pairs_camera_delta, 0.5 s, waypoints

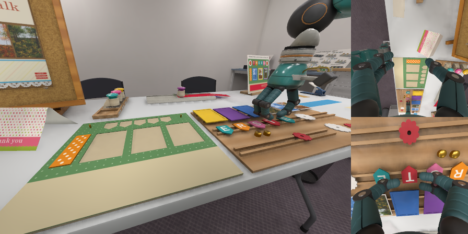R 287 2 347, -2 92 40, -97 8 -23, 35, tips 0 -27 130, 12 26 131, -12 26 131. L -361 -157 73, 0 91 41, -25 -40 88, 67, tips 0 43 146, 12 -41 146, -12 -41 146. Base. Head -14 24. Camera 930, 0 -91 -41

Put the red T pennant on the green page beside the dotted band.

R: position x=-1 y=+15 z=+5 rotation rx=+0.1 ry=+0.0 rz=-1.0 grip=+1 thumb thumb_x=+0 thumb_y=+1 thumb_z=+0 index index_x=+0 index_y=+0 index_z=+0 middle middle_x=+0 middle_y=+0 middle_z=+0 | L: grip=+1 thumb thumb_x=+0 thumb_y=+0 thumb_z=+0 index index_x=+0 index_y=+0 index_z=+0 middle middle_x=+0 middle_y=+0 middle_z=+0 | base forward=+0 left=+0 turn_left=+0.0
